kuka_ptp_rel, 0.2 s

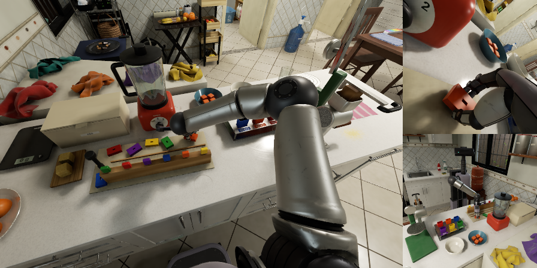R joints 116 25 46 101 -111 -65 114, 552 -99 33, 0 0 -100, 84 -54 0, 27, tips 13 19 105, 20 59 105, 6 59 105, -8 34 52. Torso joints 806. Base. Head -16 50. Camera 126 -22 564, 61 -18 -77, -28 -96 0

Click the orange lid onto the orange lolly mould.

PTP_REL {A1 5.36, A2 4.10, A3 1.64, A4 2.31, A5 2.94, A6 -1.73, A7 -6.21}
GRIP(12.5)
SET_ring({ring_x 0.0, ring_y 0.0, ring_z -1.5})
SET_torso({t1 1.0})
